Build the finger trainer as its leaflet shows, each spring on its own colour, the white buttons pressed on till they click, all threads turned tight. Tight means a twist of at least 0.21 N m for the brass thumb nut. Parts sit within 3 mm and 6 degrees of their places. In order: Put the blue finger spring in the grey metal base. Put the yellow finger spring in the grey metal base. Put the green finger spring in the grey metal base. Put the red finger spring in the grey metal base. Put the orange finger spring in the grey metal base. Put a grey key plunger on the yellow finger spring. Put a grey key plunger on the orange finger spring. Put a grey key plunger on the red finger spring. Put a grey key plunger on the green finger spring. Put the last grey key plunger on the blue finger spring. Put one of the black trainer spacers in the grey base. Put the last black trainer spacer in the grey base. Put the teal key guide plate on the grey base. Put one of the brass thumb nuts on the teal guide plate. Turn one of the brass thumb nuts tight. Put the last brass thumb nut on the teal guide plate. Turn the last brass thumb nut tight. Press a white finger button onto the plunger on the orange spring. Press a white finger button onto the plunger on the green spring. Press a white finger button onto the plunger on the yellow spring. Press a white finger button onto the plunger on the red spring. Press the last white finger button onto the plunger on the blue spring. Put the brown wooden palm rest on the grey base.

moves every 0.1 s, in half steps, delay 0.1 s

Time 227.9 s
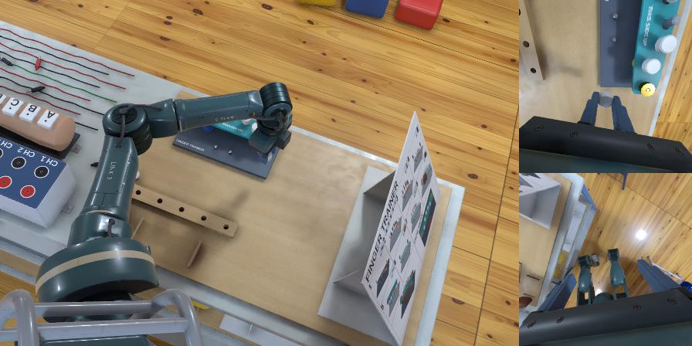C560 R544727262500600500531500405110e554682188 L524779420500600499554501584024e453725396

L450486588502494500500
L450486588502494500500
L452486586502494500500
L453486580502494500500
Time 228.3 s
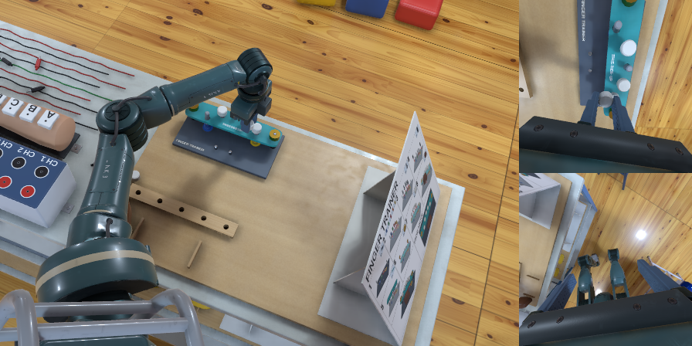C560 R544727262500600500531500405110e554682188 L513776440500600500550500587024e450723397

L465490560502494500500
L478494538
L490498518
L497500505500500502500
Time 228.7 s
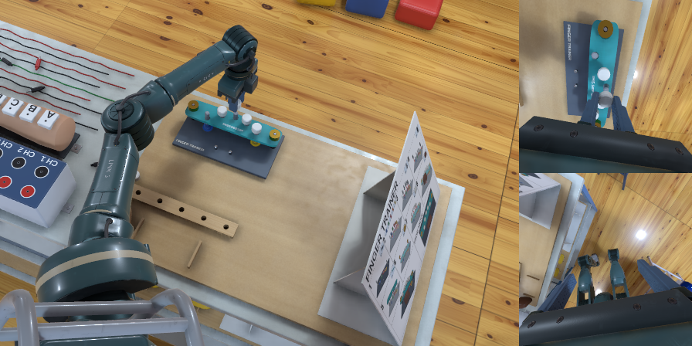C560 R544727262500600500531500405110e554682188 L506774451500600500547500588024e453722397

hold
hold
L502518498
L505536497
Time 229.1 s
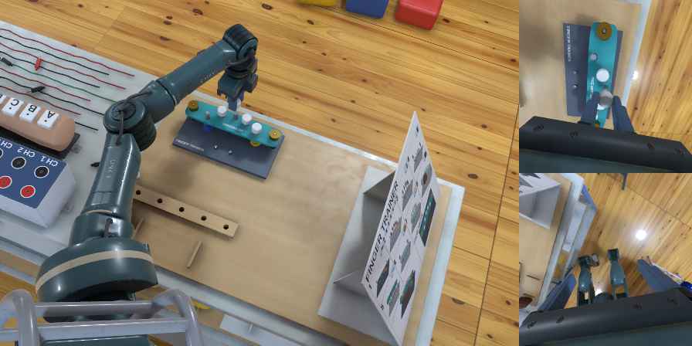C560 R544727262500600500531500405110e554682188 L506774451500600500547500588024e454722397

L503536496
L500524498500500498500
L500520500
L500520500
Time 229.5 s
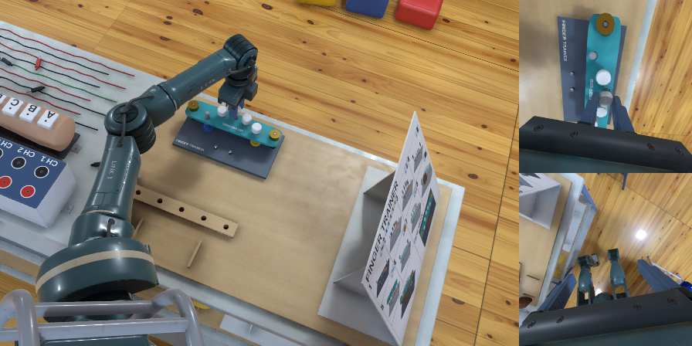C560 R544727262500600500531500405110e554682188 L506781451500600500547500588024e454724396

L500518500
L500512500
L500510500
L500514500
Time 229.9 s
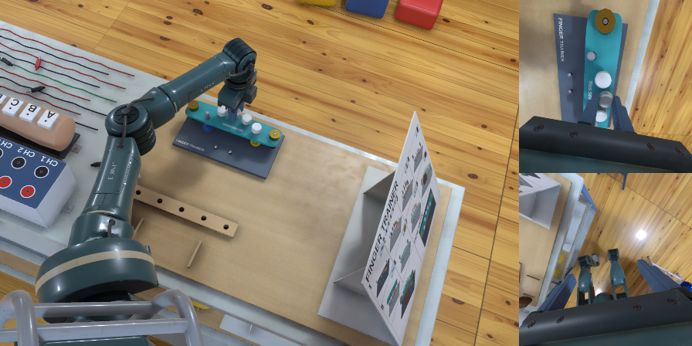C560 R544727262500600500531500405110e554682188 L506784451501600500547500588024e454725396

hold
L500514498
hold
hold
L500506500
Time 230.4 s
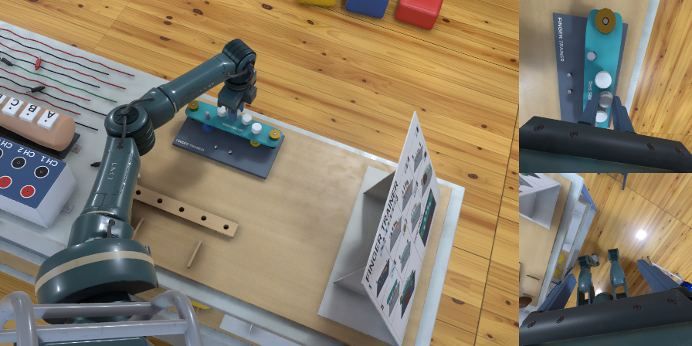C560 R544727262500600500531500405110e554682188 L506784451501600500547499588024e454725396

L500500500
L500498500
L500494498
hold
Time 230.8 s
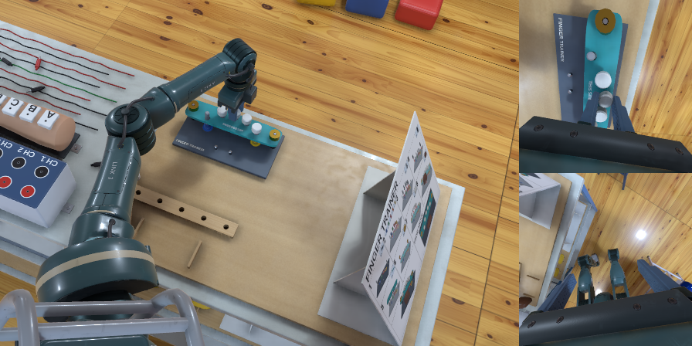C560 R544727262500600500531500405110e554682188 L506784451500600500547500588024e454725396

hold
hold
L500498500
L500502500500500500511
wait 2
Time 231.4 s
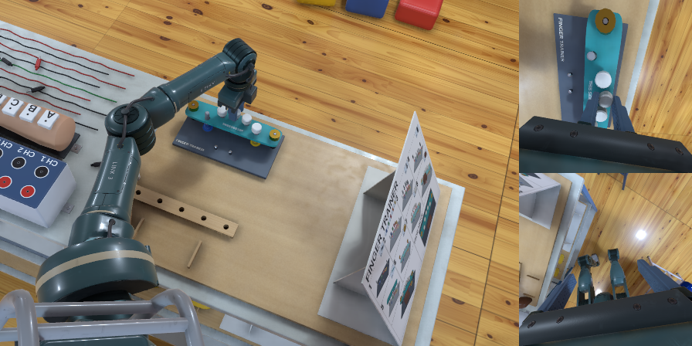C560 R544727262500600500531500405110e554682188 L506784451500600500547500588028e454725396

hold
L500498500
L498482498500502500500
L491468494500506500505
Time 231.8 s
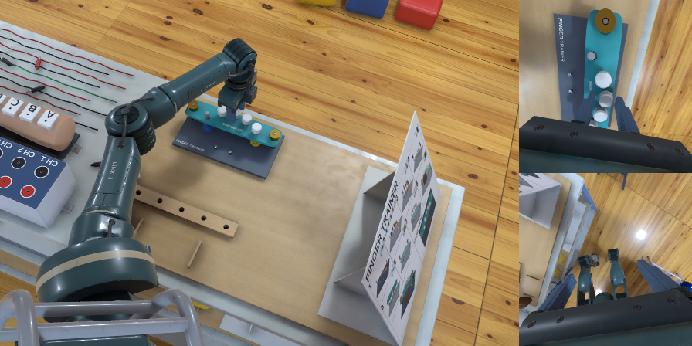C560 R544727262500600500531500405110e554682188 L506784451500600500547500588035e454725396

L462464478500512500500
L433474460500520500500
L417496448500522500500
L412518441498522502500
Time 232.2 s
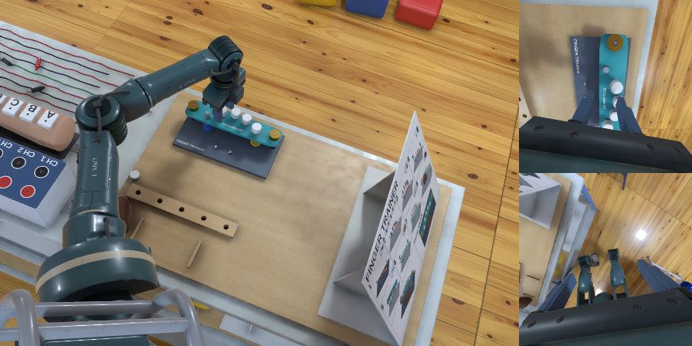C560 R544727262500600500531500405110e554682188 L496777445501600501557499582040e441719397

L410528441498522502500
L410530441498520500500e425430468
L411530443498520500500
L411530443496520499500
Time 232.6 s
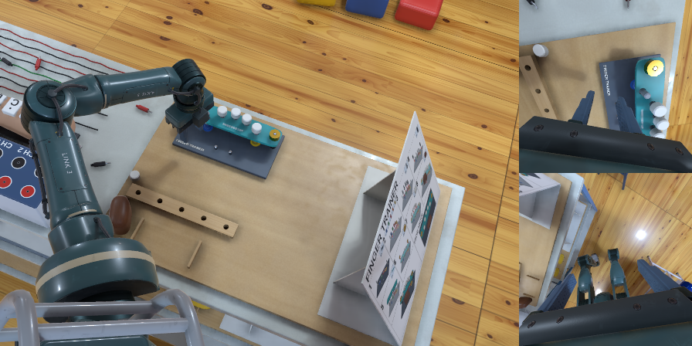C560 R544727262500600500531500405110e554682188 L477783432500600501569499573040e421704391

L411528443498520502500
L411528443498520502500
L413528446498520500500
L419528449498518500500e464470464
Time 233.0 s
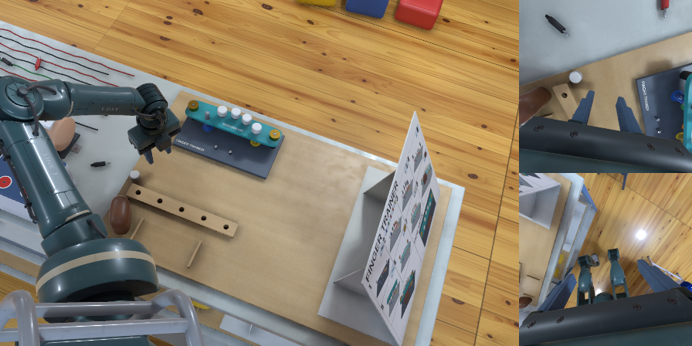C560 R544727262500600500531500405110e554682188 L457790420500600500579500561040e411691383

L437520461500514500500e473482472
L460512476500510500500
L480506488
L495502497
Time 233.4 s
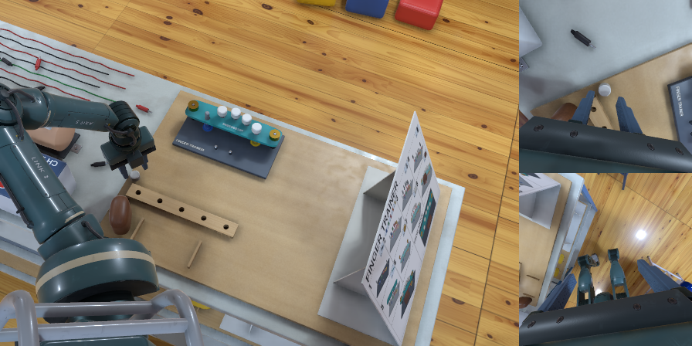C560 R544727262500600500531500405110e554682188 L445794413500600500585499553040e405686376

hold
hold
L500514502
L499528506
L499532506
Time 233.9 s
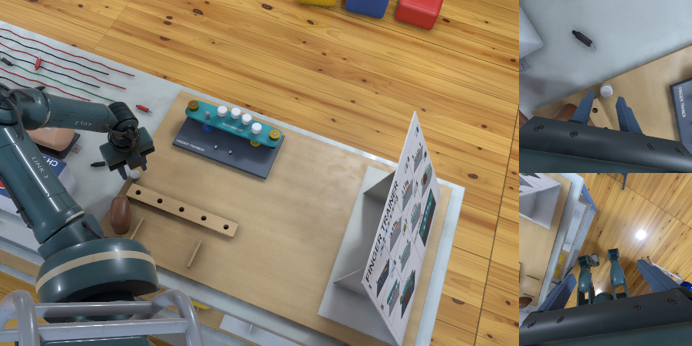C560 R544727262500600500531500405110e554682188 L445795413500600500585500553040e405687377

L500528502
L498518500
L500510498
hold
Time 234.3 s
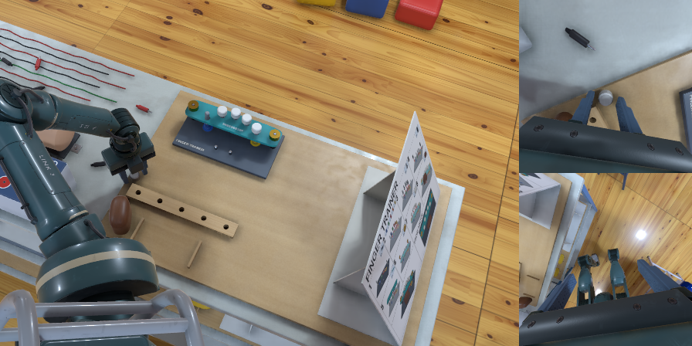C560 R544727262500600500531500405110e554682188 L444801414500600500585500553040e407689380

L500500500
hold
L500500500500500500460
L500500500
hold
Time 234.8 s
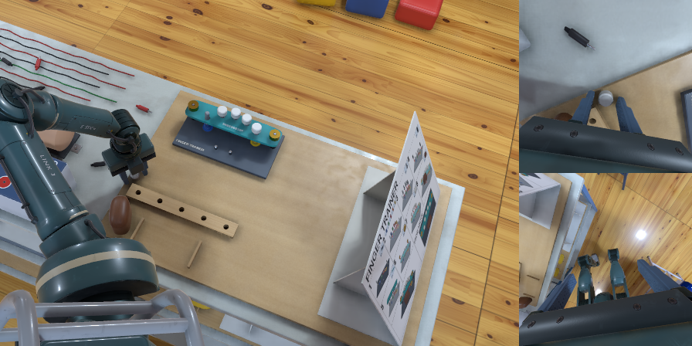C560 R544727262500600500531500405110e554682188 L444802413500600500585500553037e408690380

hold
hold
hold
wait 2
L504484503500496500500
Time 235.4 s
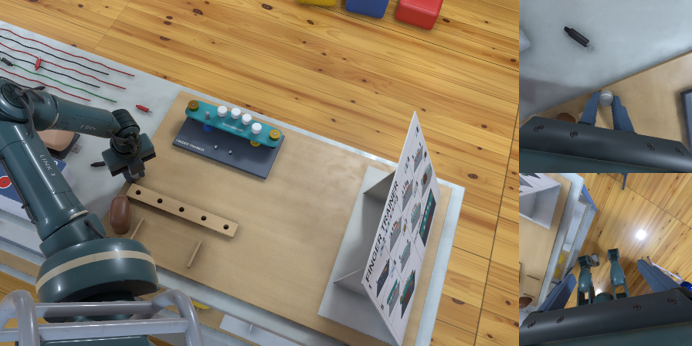C560 R544727262500600500531500405110e554682188 L444802413500600500585500553024e408690380

L511466508500490500500
L529454526500476500500
L550450545500464500500
L564454556500462500500
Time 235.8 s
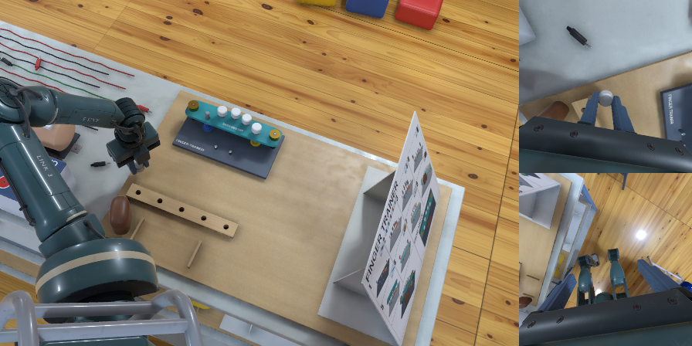C560 R544727262500600500531500405110e554682188 L449793418500600500577500564024e407688379

L573460562500460500500
L575464564500458500500e536544536
L575468564502460500500
L575468564502460500500
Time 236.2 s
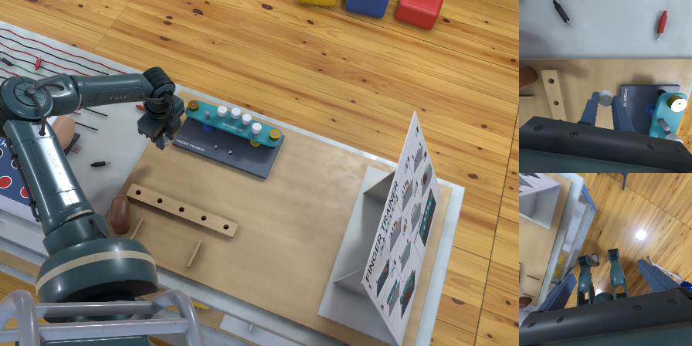C560 R544727262500600500531500405110e554682188 L465784431500600499553501585024e414694385

L573466564502460500500
L573466564502460498500
L569468561502462498500
L554476546502470500500
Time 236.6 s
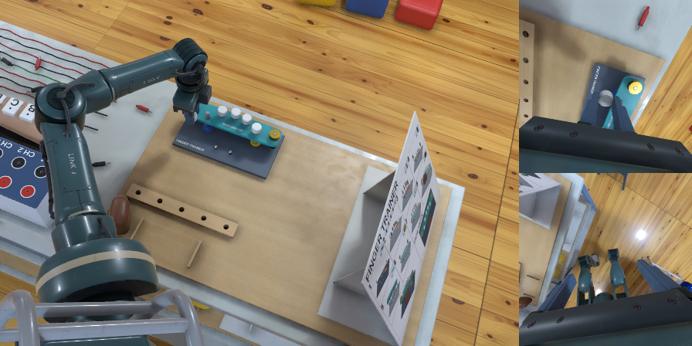C560 R544727262500600500531500405110e554682188 L481777445500600499525501597024e425707393

L533486529502482500500
L515492515502492500500
hold
L502500500
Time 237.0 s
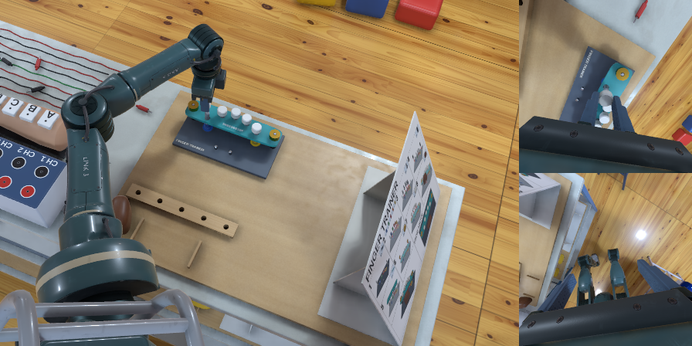C560 R544727262500600500531500405110e554682188 L488774450500600499513501599024e435716396

hold
L500504500
L500520500
L502538500
L502536502
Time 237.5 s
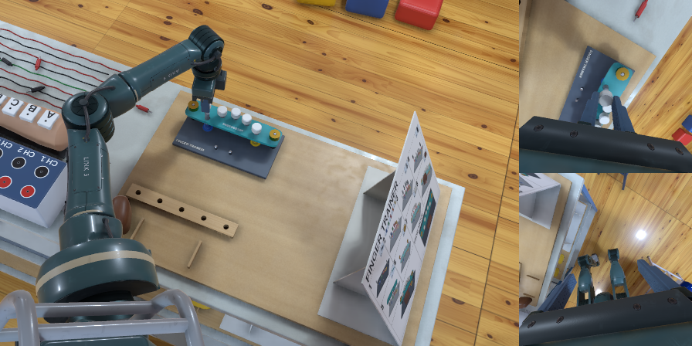C560 R544727262500600500531500405110e554682188 L488776450500600499514501599024e436717396

L502524502
L500520500
L500522498
L500518500
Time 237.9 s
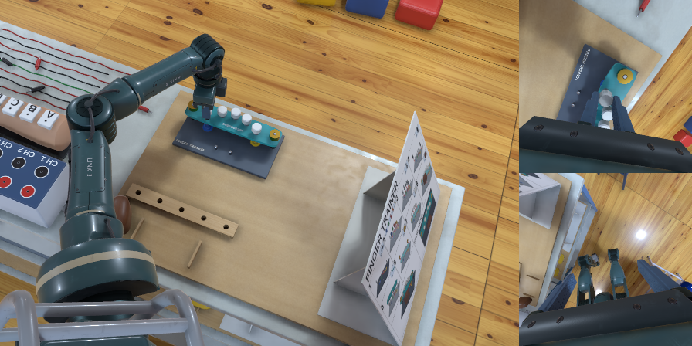C560 R544727262500600500531500405110e554682188 L488782450500600500514500599024e437719396

L500514500
L500514500
L500516500
L500518500
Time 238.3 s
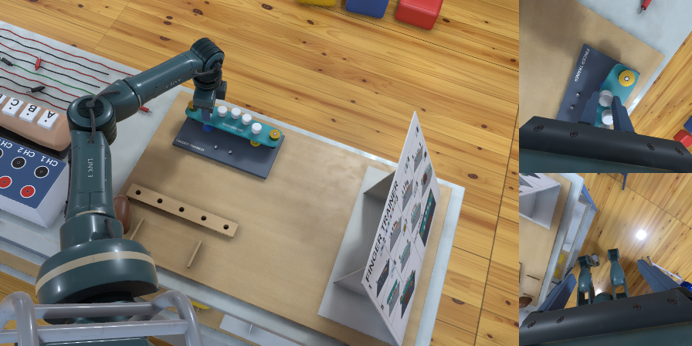C560 R544727261500600500531500405110e554682188 L488784450500600500513500599024e437719396

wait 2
L500510500
L500502500
L500498500
L500494500
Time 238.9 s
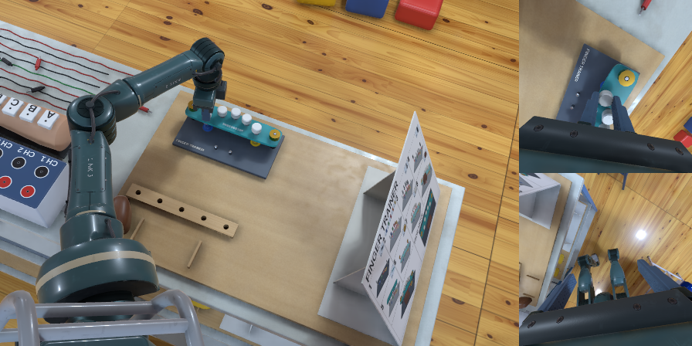C560 R544727262500600500531500405110e554682188 L488784450500600500513500599024e437719396

hold
hold
L500498500
L500502500500500498511
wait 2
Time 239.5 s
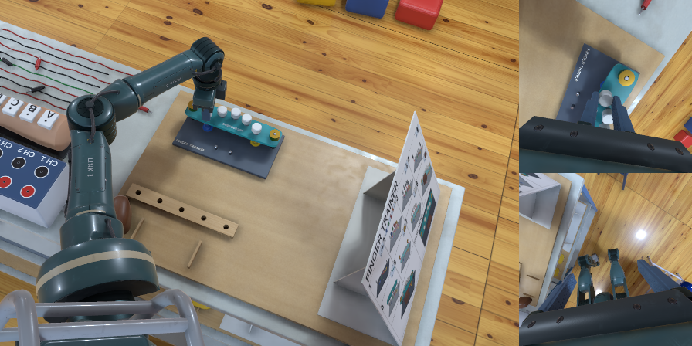C560 R544727262500600500531500405110e554682188 L488784450500600500513500599027e437719396

hold
L500498500
L498484498500504500500
L496470491500512500527
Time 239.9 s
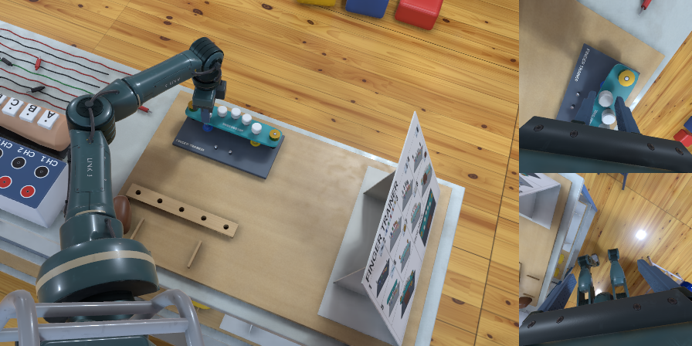C560 R544727262500600500531500405110e554682188 L488783450500600500514500599035e437719396

L478470467500528500500
L457478440500544502500
L446490424500550502500e428420473
L442502415498550500500e431422466
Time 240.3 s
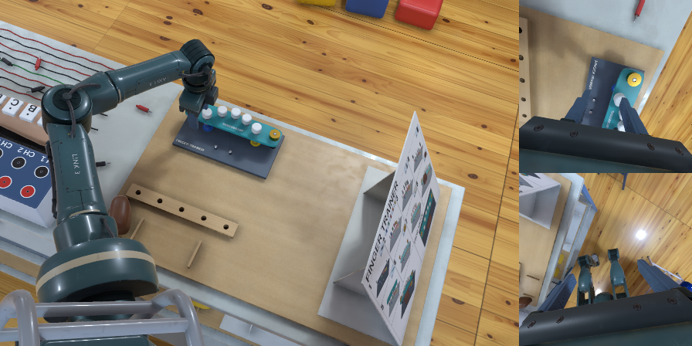C560 R544727262500600500531500405110e554682188 L482778441500600501538500593057e428709394

L440508412498548500500e439430461
L438510412498548502500e442438456
L440508412498550502500
L441506417498550500500
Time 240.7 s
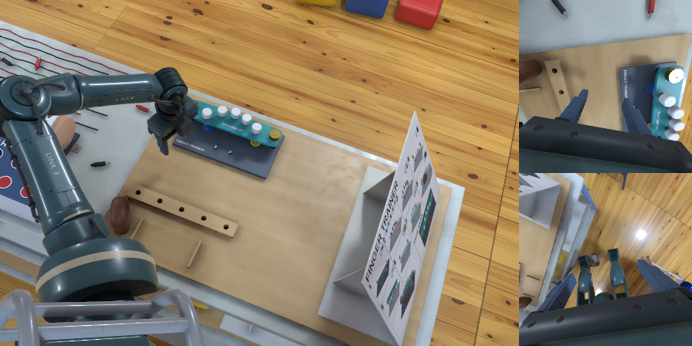C560 R544727262500600500531500405110e554682188 L468779423500600501569500573062e414694385

L441508417498548500500
L442508415498548500500
L442506415498548502500
L443506419498548502500
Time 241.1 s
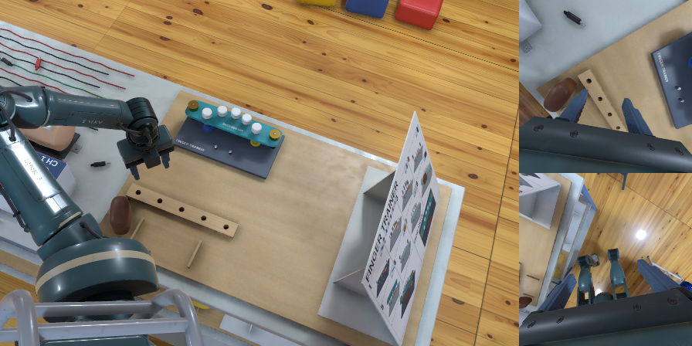C560 R544727262500600500531500405110e554682188 L455781404500600501591499542062e404683374

L443508419498548500500
L446506424498544500500e469474443
L461504441498532502500
L475502462500522502500
